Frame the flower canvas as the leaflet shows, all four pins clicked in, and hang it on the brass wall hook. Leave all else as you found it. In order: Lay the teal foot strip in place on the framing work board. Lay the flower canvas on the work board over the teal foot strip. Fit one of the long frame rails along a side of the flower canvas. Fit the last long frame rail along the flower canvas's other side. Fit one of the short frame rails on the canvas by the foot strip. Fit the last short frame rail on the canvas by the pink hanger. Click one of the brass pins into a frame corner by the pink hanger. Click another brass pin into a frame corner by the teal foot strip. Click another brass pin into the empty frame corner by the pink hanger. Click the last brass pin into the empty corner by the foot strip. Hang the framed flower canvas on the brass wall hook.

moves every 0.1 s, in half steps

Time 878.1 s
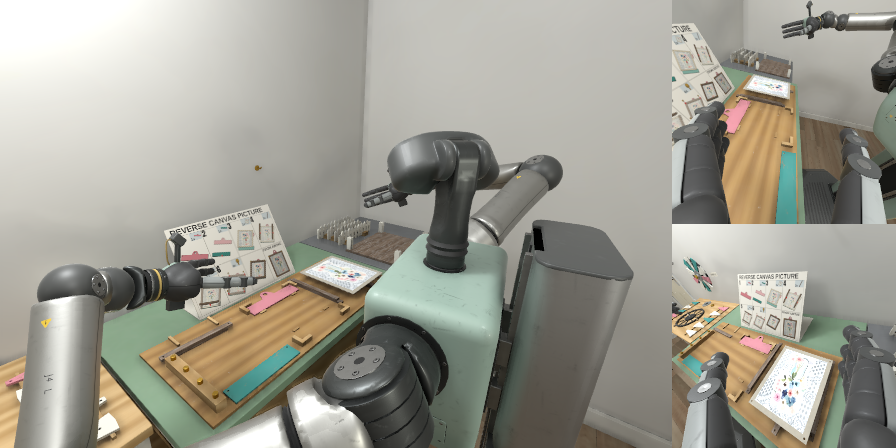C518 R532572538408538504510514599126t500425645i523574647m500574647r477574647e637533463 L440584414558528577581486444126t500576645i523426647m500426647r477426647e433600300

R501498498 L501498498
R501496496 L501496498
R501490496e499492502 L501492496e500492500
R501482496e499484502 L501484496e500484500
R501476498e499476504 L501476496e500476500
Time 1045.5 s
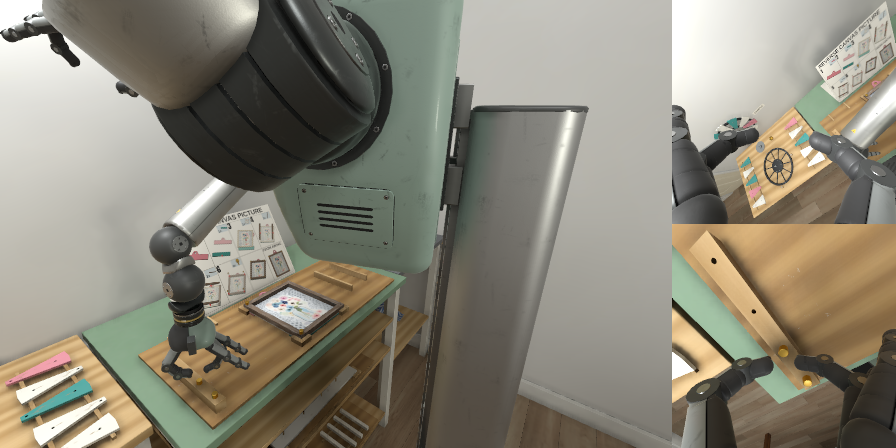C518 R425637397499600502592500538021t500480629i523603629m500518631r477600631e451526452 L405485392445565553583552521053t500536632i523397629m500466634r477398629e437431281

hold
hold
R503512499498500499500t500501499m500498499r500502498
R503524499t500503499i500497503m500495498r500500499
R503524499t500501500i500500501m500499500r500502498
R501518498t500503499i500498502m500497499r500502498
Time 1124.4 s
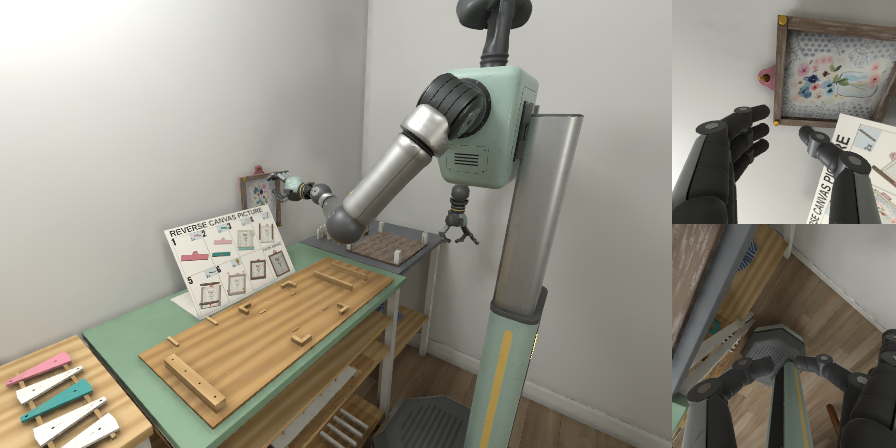C518 R635632588501600503600499505019t500481629i523602629m500518630r477601631e682501598 L441563560420499560499600500034t500527645i523475647m500475647r477475647e508563441

hold
hold
hold
hold
hold
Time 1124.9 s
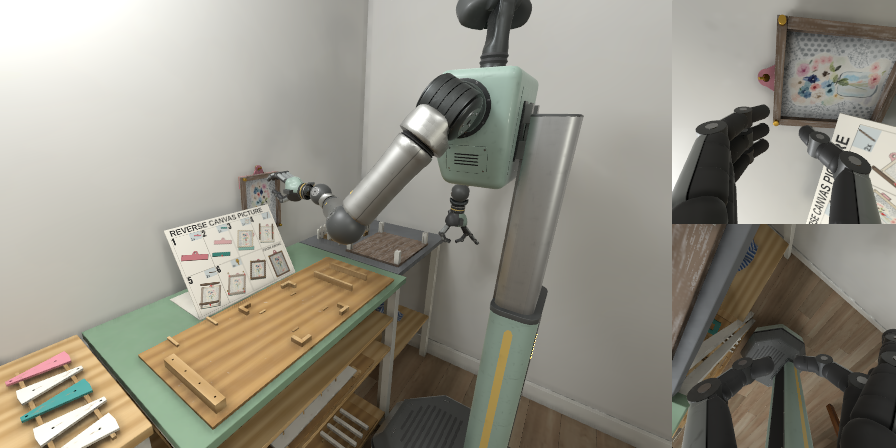C518 R635632588501600503600499505019t500481629i523602629m500518630r477601631e682501598 L441563560420499560499600500034t500527645i523475647m500475647r477475647e508563441

hold
hold
hold
hold
hold
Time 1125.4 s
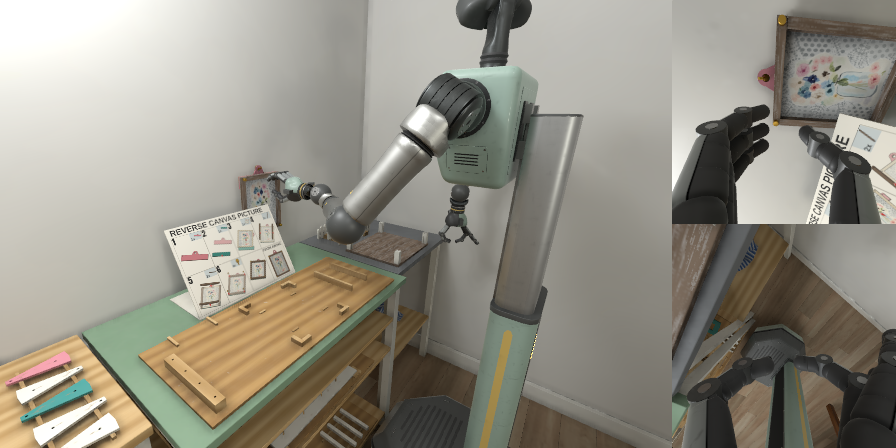C518 R635632588501600503600499505019t500481629i523602629m500518630r477601631e682501598 L441563560420499560499600500034t500527645i523475647m500475647r477475647e508563441

done
